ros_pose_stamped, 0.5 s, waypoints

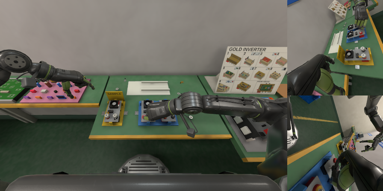R 343 -44 48, 47 13 -87, -27 96 0, 7, tips 18 31 106, 18 61 108, 6 45 63, -10 43 56, -22 42 51. L 419 304 146, 0 0 -100, -58 82 0, 59, tips 15 4 124, 15 -97 125, 7 -44 74, -10 -40 66, -21 -39 59. Base. Head 0 50. Camera 98 1 500, 64 0 -77, 0 -100 0
right_pose: {position: {x: 0.3429, y: -0.0442, z: 0.0483}, orientation: {x: -0.131, y: 0.959, z: 0.032, w: 0.249}}
right_gripper: {position: 0.0070}
right_thumb: {thumb_x: 0.0178, thumb_y: 0.0313, thumb_z: 0.1064}
right_index: {index_x: 0.0179, index_y: 0.0613, index_z: 0.1080}
right_middle: {middle_x: 0.0062, middle_y: 0.0455, middle_z: 0.0626}
right_ring: {ring_x: -0.0104, ring_y: 0.0425, ring_z: 0.0557}
right_little: {little_x: -0.0220, little_y: 0.0418, little_z: 0.0507}
left_pose: {position: {x: 0.4188, y: 0.3039, z: 0.1463}, orientation: {x: 0.304, y: -0.953, z: 0.001, w: 0.000}}
left_gripper: {position: 0.0591}
left_thumb: {thumb_x: 0.0146, thumb_y: 0.0035, thumb_z: 0.1241}
left_index: {index_x: 0.0148, index_y: -0.0973, index_z: 0.1251}
left_middle: {middle_x: 0.0066, middle_y: -0.0437, middle_z: 0.0741}
left_ring: {ring_x: -0.0101, ring_y: -0.0402, ring_z: 0.0657}
left_little: {little_x: -0.0214, little_y: -0.0391, little_z: 0.0593}
base: {forward: 0.0000, left: 0.0000, turn_left: 0.000}
head: {pan: -0.002, tilt: 0.872}

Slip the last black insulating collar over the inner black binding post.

right_pose: {position: {x: 0.3433, y: -0.0441, z: 0.0320}, orientation: {x: -0.131, y: 0.959, z: 0.032, w: 0.249}}
right_gripper: {position: 0.0000}
right_thumb: {thumb_x: 0.0175, thumb_y: 0.0353, thumb_z: 0.1040}
right_index: {index_x: 0.0190, index_y: 0.0548, index_z: 0.1048}
right_middle: {middle_x: 0.0063, middle_y: 0.0447, middle_z: 0.0632}
right_ring: {ring_x: -0.0107, ring_y: 0.0428, ring_z: 0.0557}
right_little: {little_x: -0.0212, little_y: 0.0410, little_z: 0.0511}
left_pose: {position: {x: 0.4189, y: 0.3035, z: 0.1464}, orientation: {x: 0.304, y: -0.953, z: 0.000, w: 0.003}}
left_gripper: {position: 0.0594}
left_thumb: {thumb_x: 0.0147, thumb_y: 0.0043, thumb_z: 0.1241}
left_middle: {middle_x: 0.0066, middle_y: -0.0438, middle_z: 0.0736}
left_ring: {ring_x: -0.0102, ring_y: -0.0403, ring_z: 0.0648}
left_little: {little_x: -0.0211, little_y: -0.0390, little_z: 0.0594}
base: {forward: 0.0000, left: 0.0001, turn_left: 0.000}
